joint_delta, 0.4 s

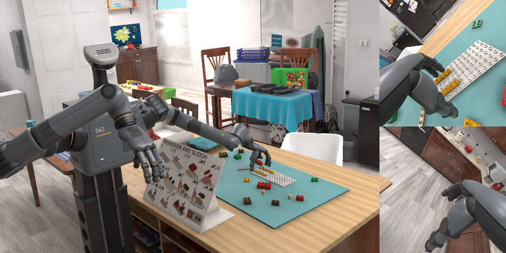R joints 75 67 -39 115 -108 97 -121, 495 -102 408, 0 0 -100, 100 0 0, 96, tips 17 -13 122, 29 106 123, 6 107 125, -18 107 121. L joints -55 48 29 109 25 -59 76, 191 706 69, -1 0 -100, -17 -99 0, 82, tips 17 2 124, 28 -98 125, 6 -96 125, -13 -40 67. Torso joints 756. Base. Camera 1423 -632 862, -76 57 -30, 62 78 -8

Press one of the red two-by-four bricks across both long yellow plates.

L514466523543534541319496t500500500i500502500m500502500r500499500 B500500500
